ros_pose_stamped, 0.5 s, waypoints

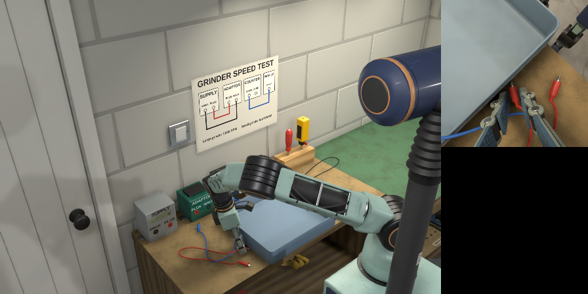R 488 134 24, -14 -23 -96, -87 49 1, 21. Base. Camera -401 815 1045, 72 -50 -49, -59 -81 -5
pose: {position: {x: 0.4876, y: 0.1337, z: 0.0238}, orientation: {x: 0.502, y: -0.855, z: 0.064, w: 0.117}}
gripper: {position: 0.0210}
base: {forward: 0.0000, left: 0.0000, turn_left: 0.000}

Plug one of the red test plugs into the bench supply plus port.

pose: {position: {x: 0.4874, y: 0.1336, z: 0.0230}, orientation: {x: 0.502, y: -0.855, z: 0.064, w: 0.116}}
gripper: {position: 0.0000}
base: {forward: 0.0002, left: 0.0000, turn_left: 0.000}
